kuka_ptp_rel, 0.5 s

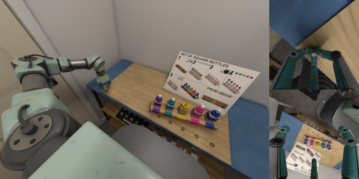R joints -6 138 49 116 -69 115 105, 269 -232 439, 0 0 -100, 0 100 0, 142, tips 0 -82 147, 71 41 147, -71 41 147. L joints 91 81 -107 100 -118 88 -14, 393 511 26, 0 0 -100, 99 -15 0, 9, tips 0 12 145, 11 -7 145, -11 -6 146. Torso joints 344. Base. Head 32 47. Camera 91 44 559, 57 36 -73, 54 -84 0

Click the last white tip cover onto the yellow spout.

L: PTP_REL {A1 2.99, A2 0.47, A3 1.12, A4 1.51, A5 -1.65, A6 5.72, A7 -1.46}
L: GRIP(0.0)
L: SET_thumb({thumb_x 0.0, thumb_y -3.8, thumb_z -2.5})
L: SET_index({index_x -4.4, index_y 2.8, index_z -3.3})
L: SET_middle({middle_x 3.0, middle_y 2.1, middle_z -3.1})
